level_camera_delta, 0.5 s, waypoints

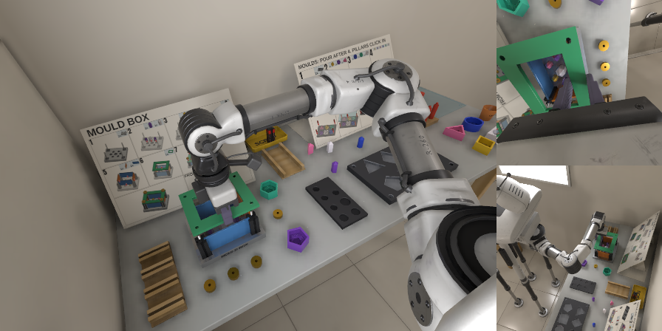R -105 460 349, 1 100 0, 44 -1 -90, 27. Base. Camera 597, -7 67 74, 99 11 0

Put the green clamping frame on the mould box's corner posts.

R495500499501500501473 B500500500
